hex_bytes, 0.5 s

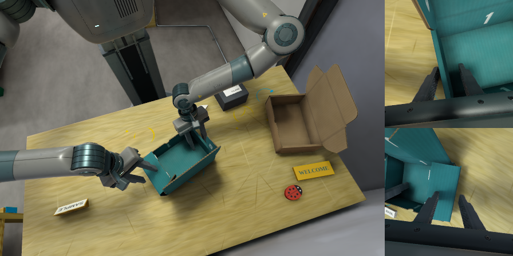R -197 734 154, 34 94 5, -74 30 -60, 50. L -13 818 298, 18 93 -31, -85 -1 -52, 49. Base. Camera 836, -5 91 41, 100 5 0

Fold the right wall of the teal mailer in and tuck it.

7937A299F59190E7CB9C07FC8007FF8047EA7FD9B2800800800
